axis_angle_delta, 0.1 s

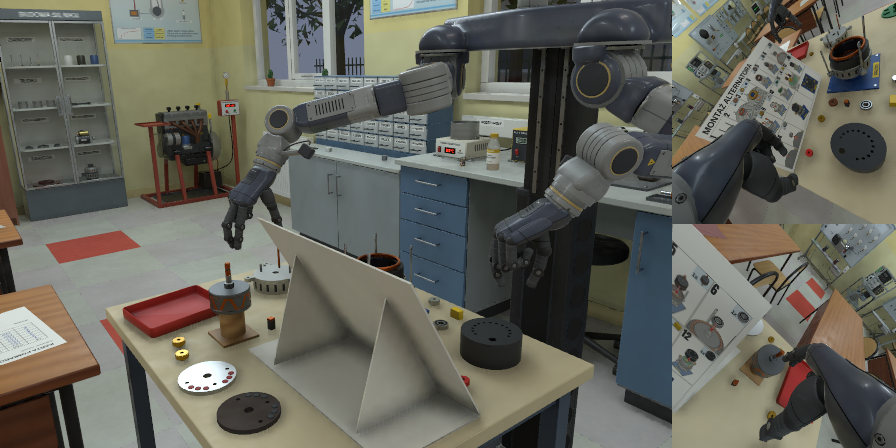R 605 -225 1021, -9 -4 -99, 99 12 -10, 96, tips 15 -10 124, 24 102 125, 7 103 125, -10 41 66, -22 39 59. L 404 271 1020, 0 0 -100, -71 71 0, 18, tips 16 -24 124, 15 -70 126, 7 -44 74, -10 -40 66, -21 -39 59. Base. Camera 1115 777 1360, -56 -78 -28, -81 59 -3

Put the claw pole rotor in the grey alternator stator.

right position: 4.8 1.1 0.2; rotation: 0.45 -0.89 -0.06 3.7; thumb: 0.0 0.0 0.0; index: 0.0 0.1 0.0; middle: 0.0 0.0 0.0; ring: 0.0 0.0 -0.1; little: 0.0 0.0 0.0
left position: 0.0 0.0 0.0; gripper: 1.8; thumb: 0.0 0.0 0.0; index: 0.0 0.0 0.0; middle: 0.0 0.0 -0.1; ring: 0.0 0.0 0.0; little: 0.0 0.1 -0.1
base: 0.0 0.0 0.0
